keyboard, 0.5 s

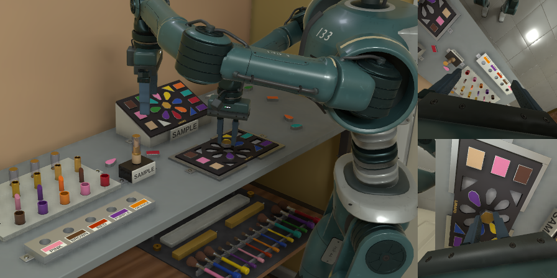R 78 791 1715, -1 100 0, -98 -1 21, 27. L -112 547 1388, 0 100 0, -6 0 -100, 110. Base. Camera 1672, 1 42 91, 100 -3 0

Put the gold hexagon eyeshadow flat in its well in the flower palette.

R> d5 f8 w1 q1 x3
